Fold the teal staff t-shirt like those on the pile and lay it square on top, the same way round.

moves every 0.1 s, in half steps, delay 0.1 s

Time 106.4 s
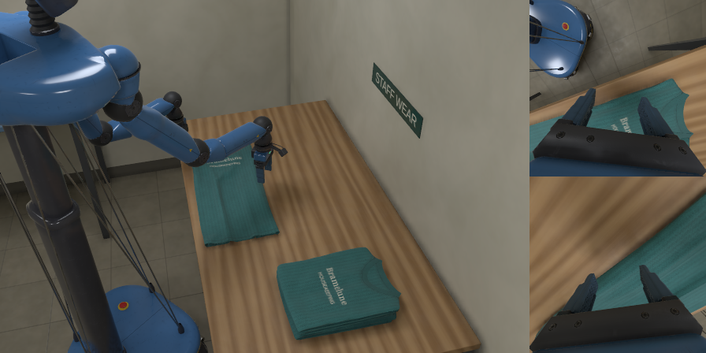C538 R487827675500600500471500404075e432756618 L397823718500600500529500596076e336768667

R487504517500480500500 L535504438498482500500
R487504517500482500500 L535502440498482500500
R487504519500482500500 L535504444500482500500
R487504519502482500500 L533506445500482500500
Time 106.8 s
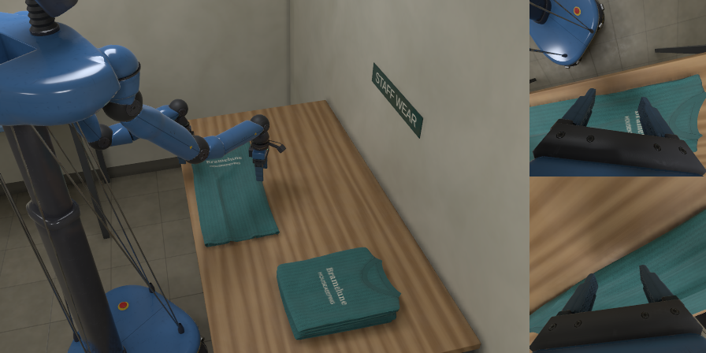C538 R484827679500600500485500401075e432755620 L405824703500600499515501599076e338769662

R487504519500482500500 L531506447500480498500
R487502519500482500500 L528508451500480498500
R487502519500480500500 L526508453500482500500
R487504517500480500500 L526508455498482500500
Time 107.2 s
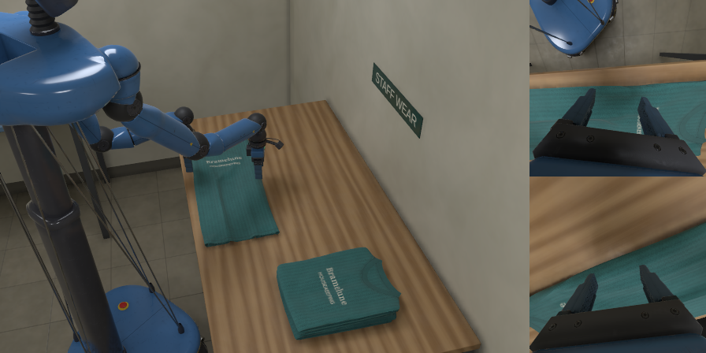C538 R481828684500600500501500400075e432753624 L413826690500600500498500600076e340768657

R487502517500482500500 L526510459498482500500
R487502517500484500500 L522510465500484500500
R489502516500486500500 L517508471500486500500
R491502512500488500500 L513508475500488500500
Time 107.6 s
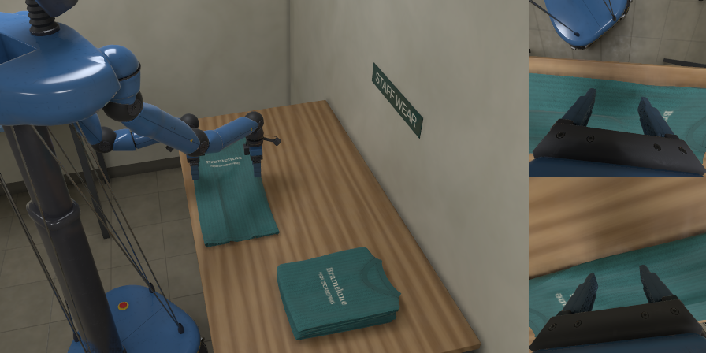C538 R479829688500600500514500401075e431752626 L418828683500600500486500599076e343768656

R494502510500490500500 L511506481500490500500
R496502508500492500500 L507504486500492500500
R496500506500494500500 L504502492500494500500
L502500496
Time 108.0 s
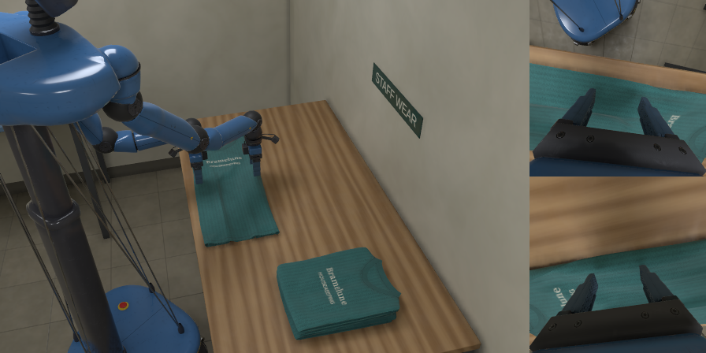C538 R477830690500600499522499402075e432750628 L420830678500600500478500598076e344767655

hold
hold
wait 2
L498500500
hold
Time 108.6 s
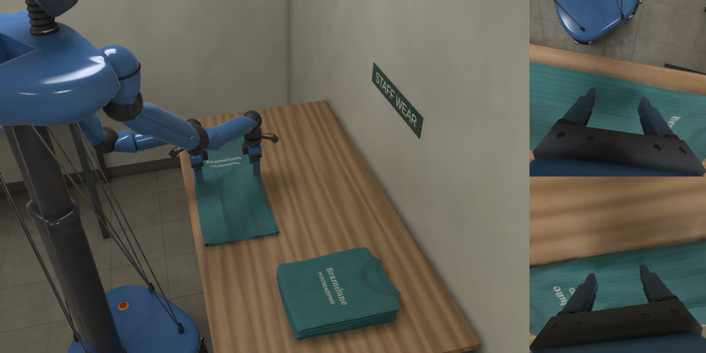C538 R477830690500600499523499403075e431750628 L421830678500600500477500597076e344767655

hold
hold
R500504500 L500504500
R500518500e500518500 L500518500e500518500
R500532500e500538498 L500532500e498536500
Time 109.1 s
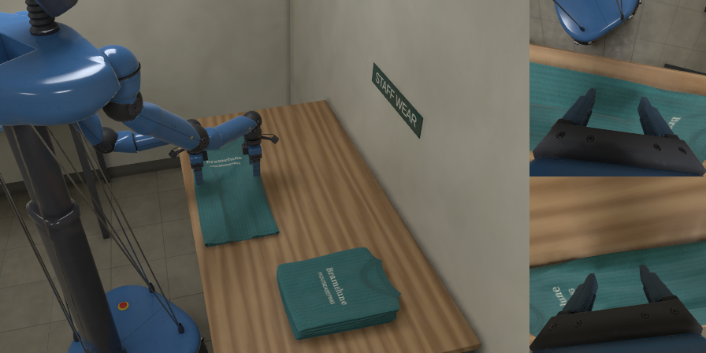C538 R477831690500600500523500403075e432750629 L420831678500600500477500597076e344767655

R500540500e498546498 L500538500e498544500
R500534502e500538498 L502534500e500538500
R500520500e500524498 L500522500e500524500
hold
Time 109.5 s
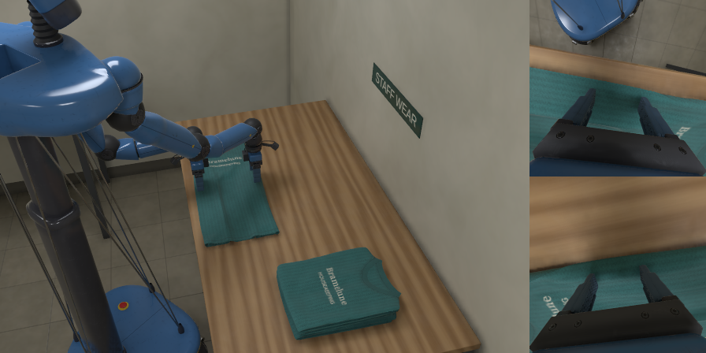C538 R477839691500600499523499403075e431758628 L421839678500600500477500597076e344776655

hold
hold
hold
hold
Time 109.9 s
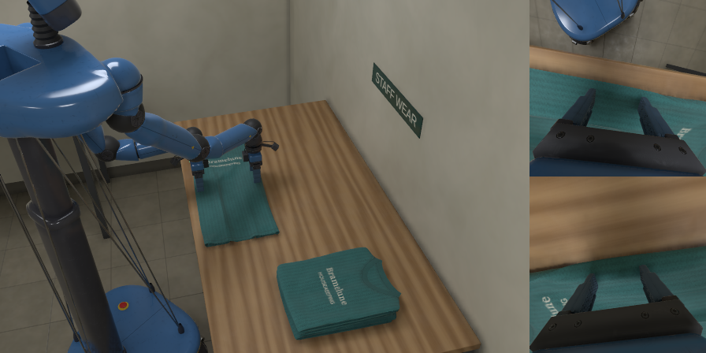C538 R477839690500600500523499403075e431759628 L420839678500600500477500597076e344777655

R500504500 L500504500
R500512500 L502512500
R502518500502500500500 L502518498
R502514500 L502520498
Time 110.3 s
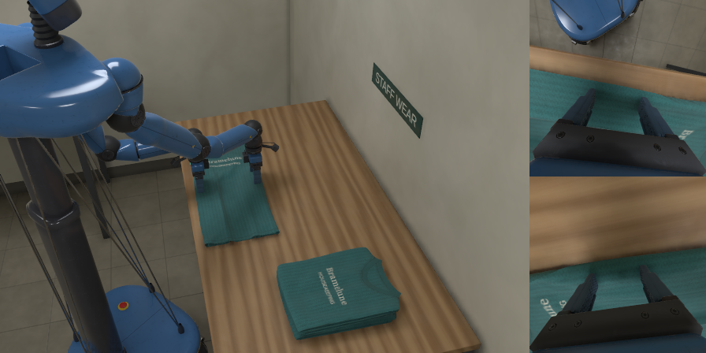C538 R477841690500600500523500403075e432759629 L421841678500600500477500597076e344776655

R502510500 L502520498
R500508500 L502520498500500498500
R500506500 L502518500
L500514500
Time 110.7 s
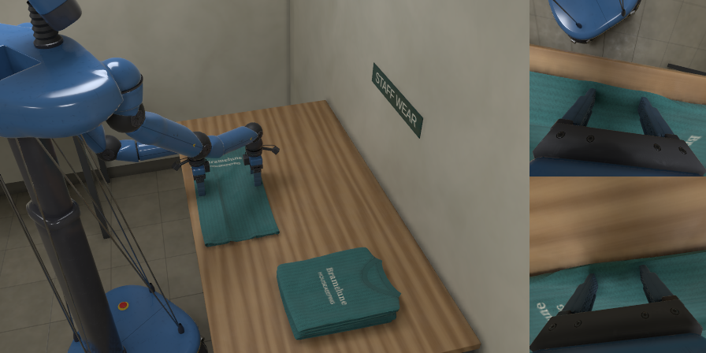C538 R477843690500600500523500403075e433757630 L421845678501600500477500597076e345776655

R502504502 L498512500
R502508502 L498508500
L498508500498500502500
R502504500
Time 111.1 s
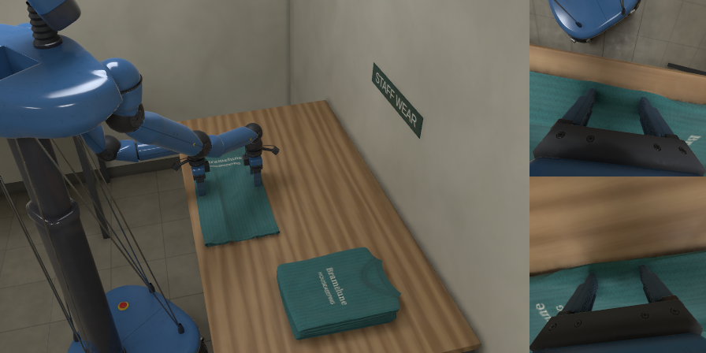C538 R477844690500600500523500403075e433757630 L421845678501600500477500597076e345776655

R502504500 L498508498
hold
R500506500 L500506500
hold
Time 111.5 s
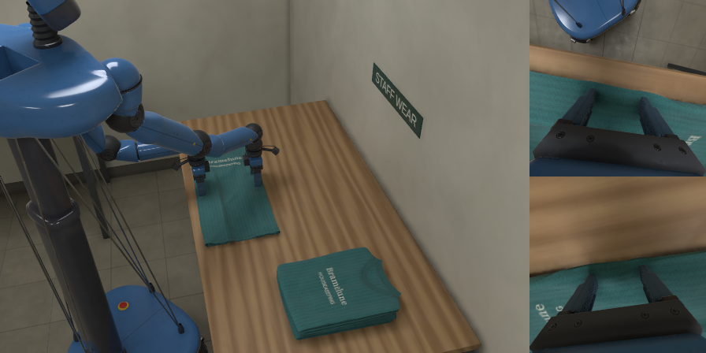C538 R478844690500600500523500403075e433756630 L421844678501600500477500597076e345776655

hold
hold
R502504500500500502490 L500508500500500500490
R502506500500500502490 L500508500500500500490
R500506500500500500490 L498506498498500500490
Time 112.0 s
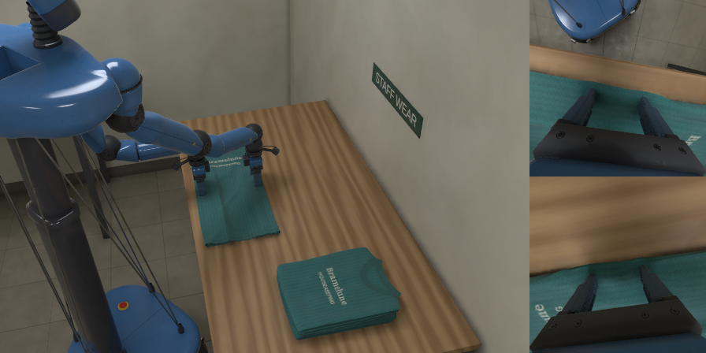C538 R478844690500600500523500403075e434756631 L421844678501600500477500597076e345776655

hold
L498508500500500502490
R500506500500500502490 L498508500500500502490
R500508500500500502490 L498508500498500502490
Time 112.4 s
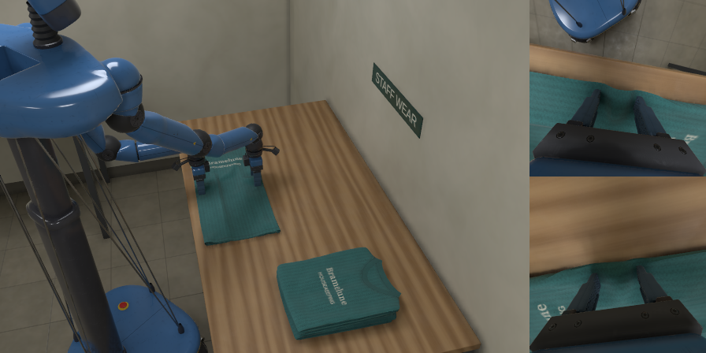C538 R478844690500600500523500403065e433756631 L421844677501600500477500597057e345776655

R500506500500500500490 L498508500498500502490
R500506500500500500490 L498508500500500502490
R500508500500500500490 L498508500500500500490
R500508500500500500490 L498508500498500500490
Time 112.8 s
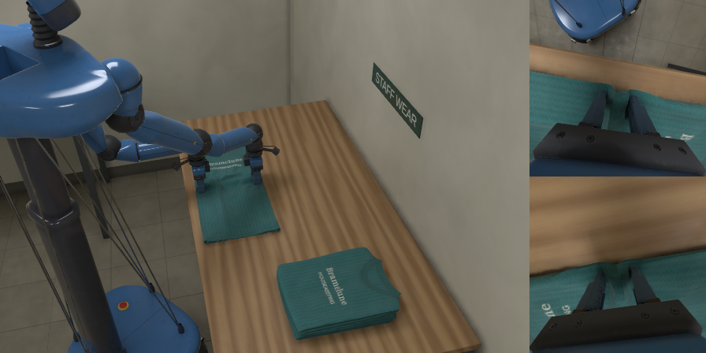C538 R478844691500600500523500403046e434756631 L421844677500600500477500597038e345776655

R498508500500500502490 L498508500498500502490
R498506500500500502490 L498508500500500502490
R500508498500500500490 L498508500500500502490
R500508498500500500490 L498506500498500502490
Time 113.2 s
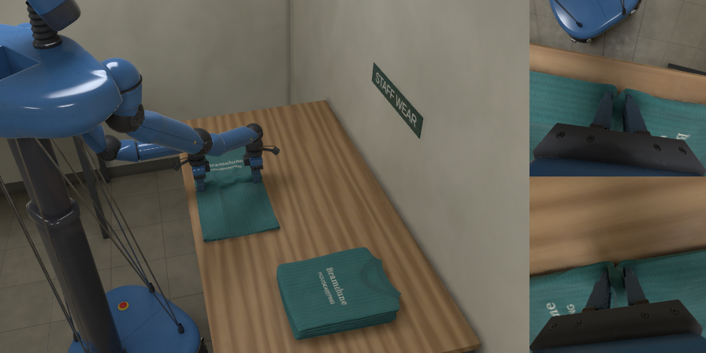C538 R478844691500600500523500403027e434755631 L422844677501600500477500597020e345776655

R498508498500500502491 L498508500498500502490
R498508500500500502491 L498508500500500500494
R500508500500500500494 L498506500500500500494
R500508498500500500494 L498508500500500502495
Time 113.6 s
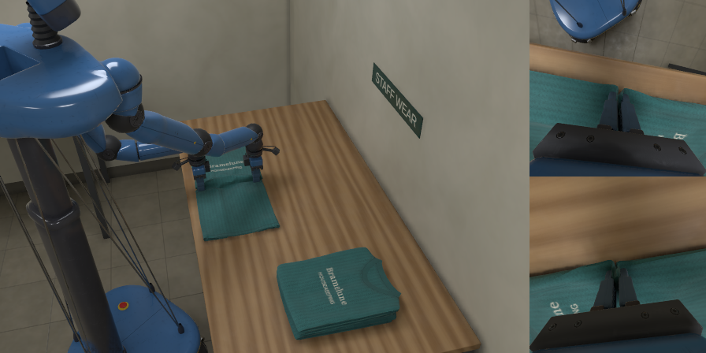C538 R478844691500600501523501403009e434756631 L422844677501600500477500597009e345776655

R500508498500500500495 L498508500500500502495
R500508498500500502495
hold
hold
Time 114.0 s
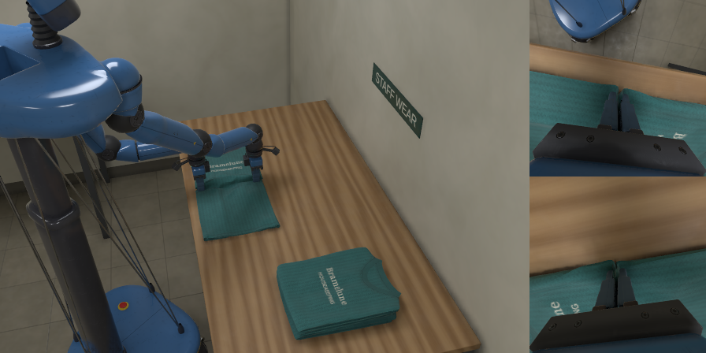C538 R478844691500600501523501403009e434756631 L422844677501600500477500597009e345776655

hold
hold
R500506500
hold
R500508500
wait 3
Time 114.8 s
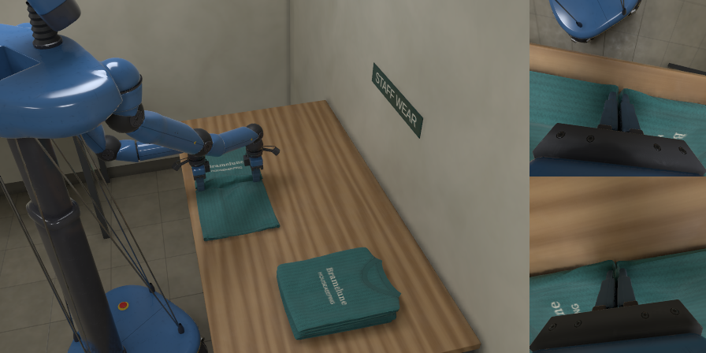C538 R478844691500600501523501403009e434755631 L422844677501600500477500597009e345776655

hold
R500504498 L496506500
R500492498e498488500 L496494500e500486500
R500476500e500466502 L498478500e502468500
R500458500e498460500 L500460500e502458500
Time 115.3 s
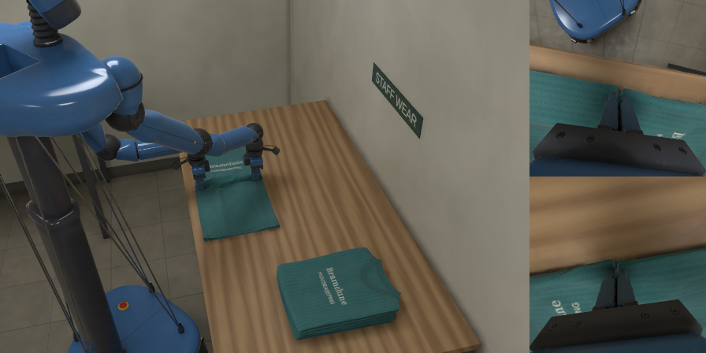C538 R478843691499600501523501403009e434755631 L421843677500600500477500597008e345775655

R498446498e494466494 L498446500e500458500
R498448498e496464496 L498448500e498458500
R498456498e498460500 L498458500e500460500
R500462500e500458502 L500462500e500460500
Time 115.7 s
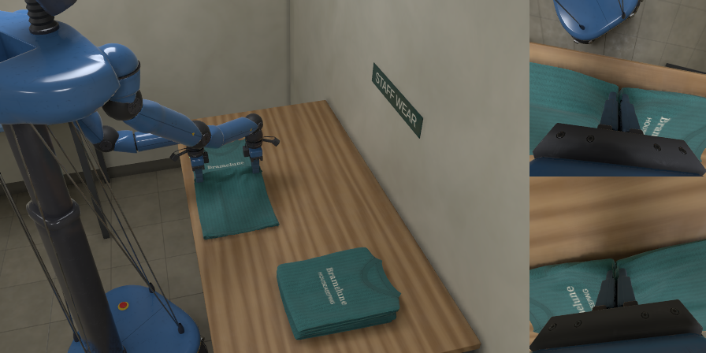C538 R478832691500600501523501403009e433747630 L421832677500600500477500597008e345766655

R500464500e500458502 L500462500e500460500
R500464500e500456502 L500464500e502458500
R500470500e504450508 L500472500e502458500
R500484500e504466508 L500484498e502474500
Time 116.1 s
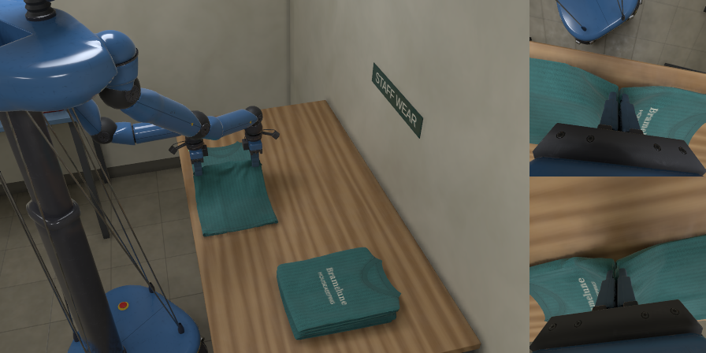C538 R478824691499600501523501403009e433737630 L421824678500600500477500597008e345757655

hold
L500500500
hold
hold
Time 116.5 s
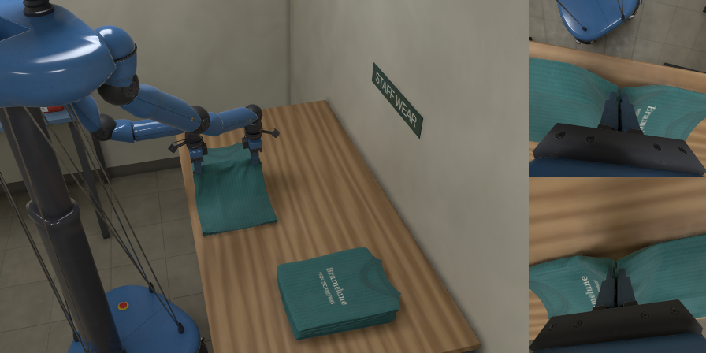C538 R478823691499600501523501403009e434733631 L421823677500600500477500597008e345754655

hold
hold
hold
R500494500498498498500 L500494500
R500492500 L500488500
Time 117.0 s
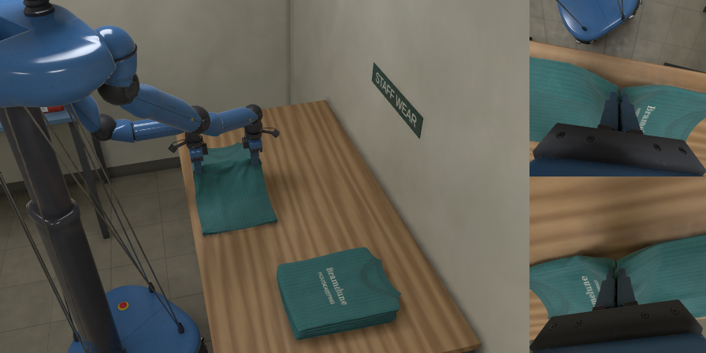C538 R478822691500600500523500403009e434733631 L421823677500600500477500597008e345754655

R498488502 L498484498
R498482500 L498482498500500502500
R500476500 L498476500
R500472500502500500500 L498472500502500500500
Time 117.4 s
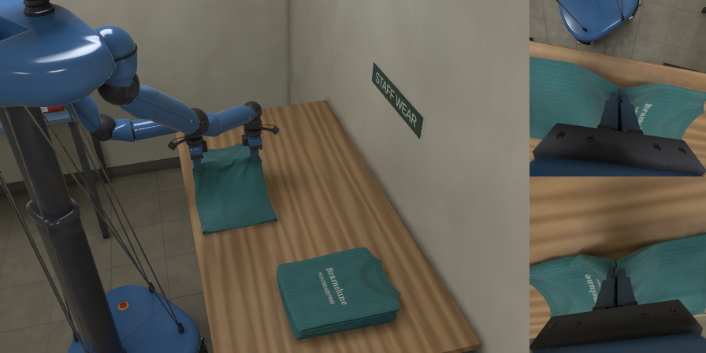C538 R478819691500600500523500403009e433735630 L421819677500600500477500597008e345754655

R500468500504500502500 L498468500504500500500
R498464500504498502500 L500464502504500502500
R498462502504498500500 L500462502506500502500
R500460502506500500500 L498460502506500502500
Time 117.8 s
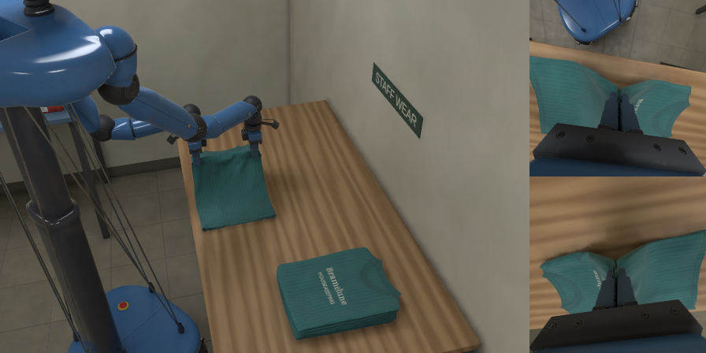C538 R478812691500600503524503403009e431738627 L421812678499600503477497597008e345754654

R500458502506500502500 L498458502506498502500
R500456504508500502500 L500458504508498502500
R498458504508500502500 L498458504508500502500
R498460504508500502500 L498458506510502502500
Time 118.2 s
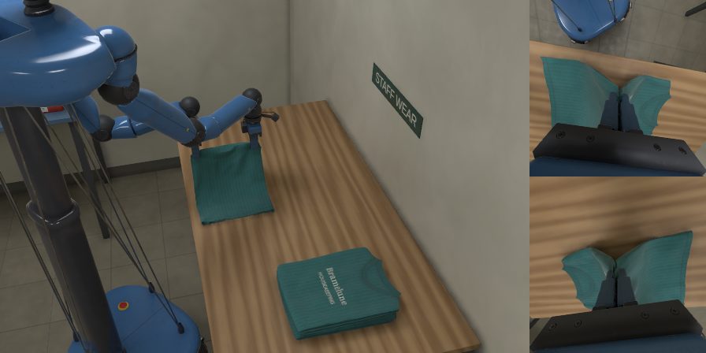C538 R478803692499600508524508403009e430741624 L421803678498600508477492597008e345754654

R500458504512502505500 L498458508512502503500
R500458504514504505500 L498458510514502503500
R500458506516504503500 L497458514516504505500
R500458506518504503500 L499458516518504505500
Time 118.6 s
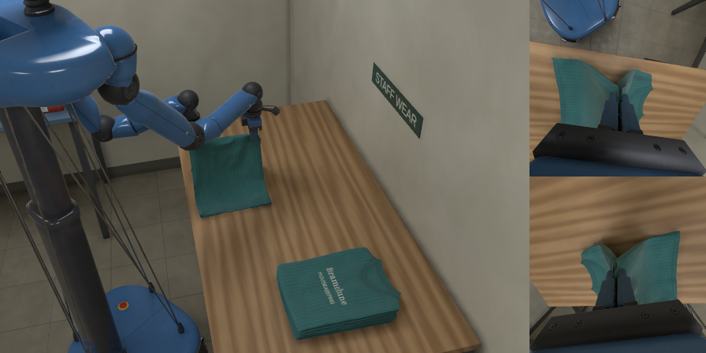C538 R477794693496598517521517404009e429742621 L420794680496598517479483596008e346753653

R500458506518504505500 L499458516518504503500
R500460506518506505500 L497460518518506503500
R498460508518506503500 L497460520518508505500
R498460508518506503500 L497460522518506505500
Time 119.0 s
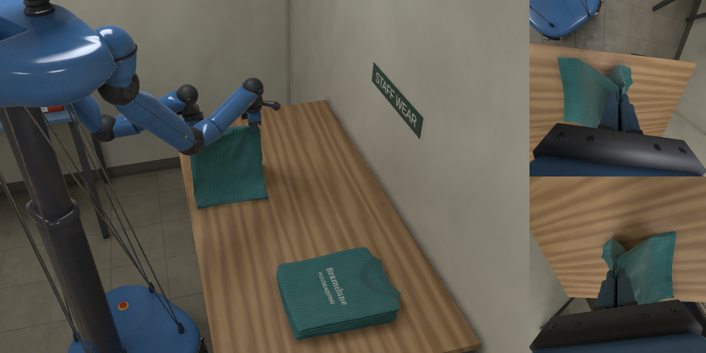C538 R477784694495595531517531406008e429745618 L420784684495595530484469594008e348753652

R500462508518508503500 L497462522518506503500
R500462508516508503500 L497462524518508501500
R500462508516510503500 L497462528518510501500
R500462508518512503500 L496462532518512503500
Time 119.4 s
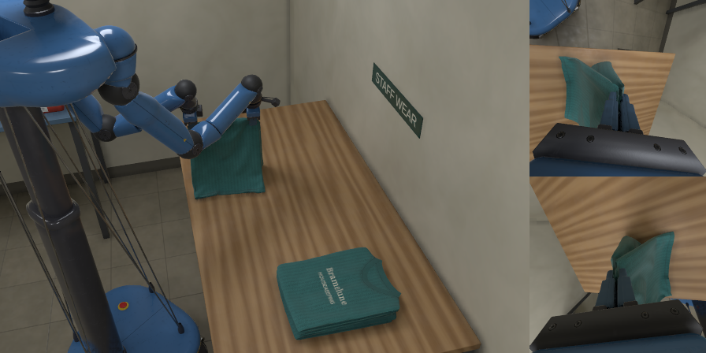C538 R477776696495590542511543410008e428746615 L420776690495590543490457590008e349752651

R498462510518512503500 L496462536518512503500
R498464510518512501500 L496464536518512501500
R498464510516514501500 L496464538516514501500
R496464510516516501500 L496464540514516501500
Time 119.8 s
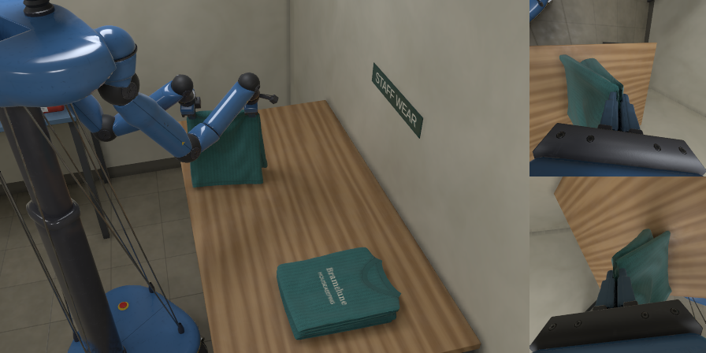C538 R477767699500583555500555417008e427749612 L419767699500583555500445583008e348752652

R494466510514516499500 L496466540514516499500
R494468508510516498500 L494468542512516499500
R494468508508516500500 L494468542510518498500
R490468510508518500500 L496468544508518498500
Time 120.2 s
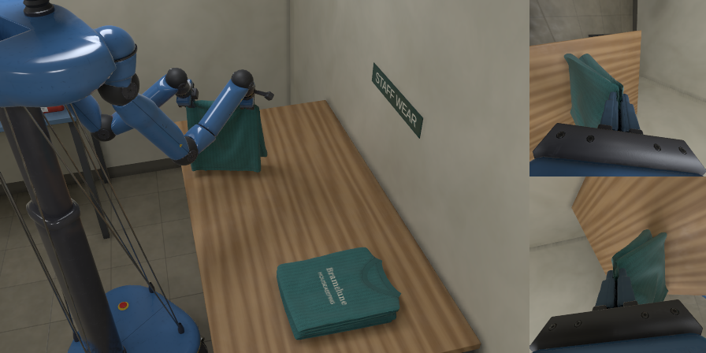C538 R476760700508578562491562422008e424750611 L418759708508578562510438578008e346753654

R490470510508520498500 L498468546508518498500
R490470510508520498500 L498470546508520498500
R488470509508520498500 L498470548508520498500
R486470507506522498500 L498470550508522498500
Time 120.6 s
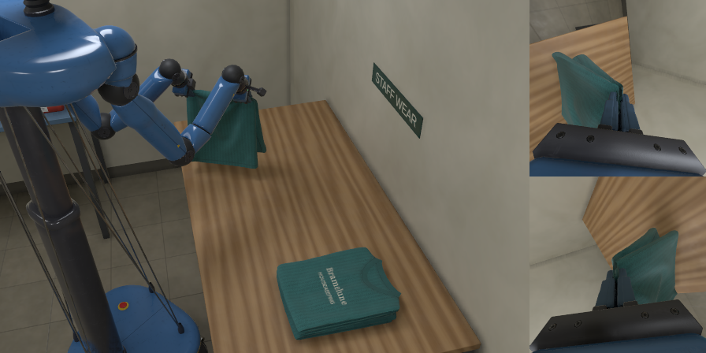C538 R473753703518574564480567428008e421751611 L418753719518575564521433572008e345753658

R484470507506522498500 L498472552506522498500
R484472509506522498500 L500472552506522498500
R484476509504522498500 L502474550504522498500
R484478509502522498500 L502476546504522498500
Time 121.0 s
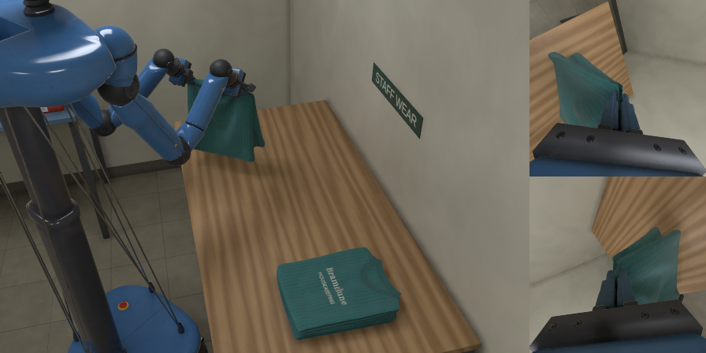C538 R470748704529572563470569434008e418751612 L418748729528572563530431565008e344753661

R484480507502520498500 L502480540502520498500
R486482507502518500500 L502482536502518498500
R488486505502514500500 L503484530502514498500
R490488504500512500500 L503488524500512500500
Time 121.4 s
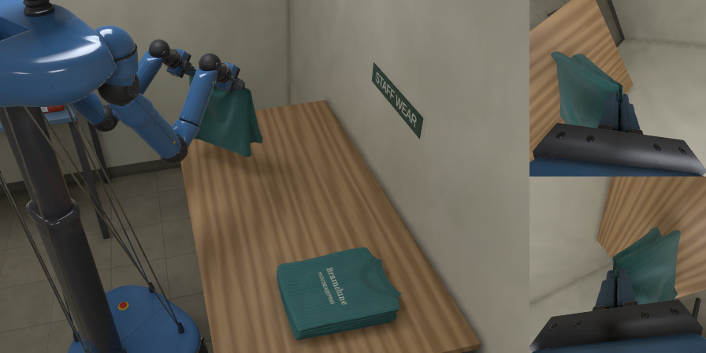C538 R467744706538571559462571440008e415751615 L418743738538571559539429559008e344752667

R492490504500510500500 L503492518500510500500
R494492504500506500500 L501494514500506500500
hold
R498498498502502500500
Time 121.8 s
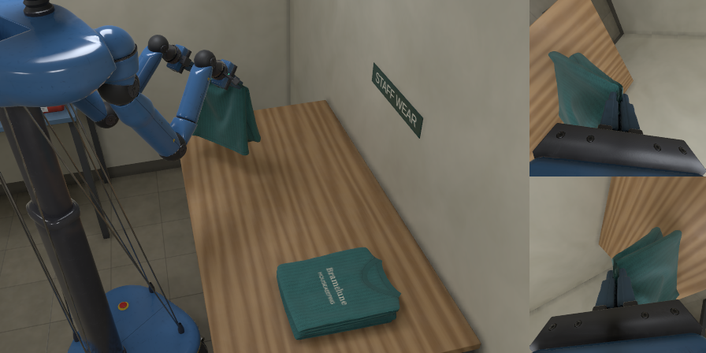C538 R465742707542571557459570442008e414750617 L419742742542571557542430557008e344750671

hold
R498500498500500500500
hold
hold
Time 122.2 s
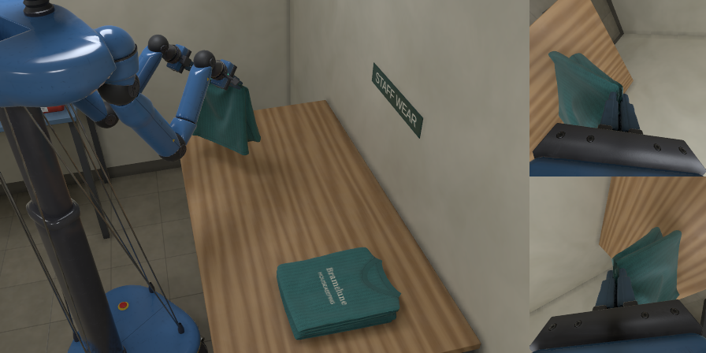C538 R465742707542571557458571443008e413750617 L419742742542571557542430557008e345750671

R500498502 L500498500500502500500
R500498502
hold
hold
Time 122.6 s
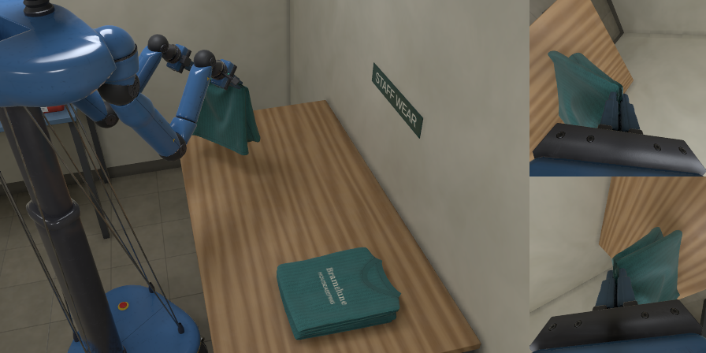C538 R465742707542571557458571443008e413750618 L419742742542571556542430557008e345750671

hold
hold
hold
R498500500
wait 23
B500498499
B499495496
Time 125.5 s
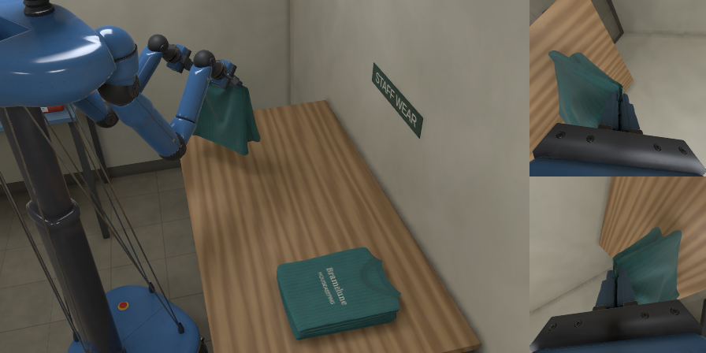C538 R465742707542571557458571443008e413750617 L419742742542571556542430557008e345750671

B497489491
L502498496 B496483485
B494477480
B493472475
